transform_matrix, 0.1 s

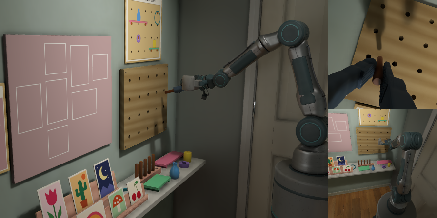R 691 98 400, 93 21 -31, -22 98 1, 14. Base. Camera -457 1544 665, 63 -75 -19, -76 -65 2
matrix: -0.303 -0.220 0.927 0.691 -0.062 0.975 0.212 0.098 -0.951 0.007 -0.309 0.400; gripper: 0.014
base: 0.000 0.000 0.000

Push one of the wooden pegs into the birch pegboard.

matrix: -0.154 -0.230 0.961 0.693 -0.031 0.973 0.228 0.079 -0.988 0.006 -0.157 0.433; gripper: 0.000
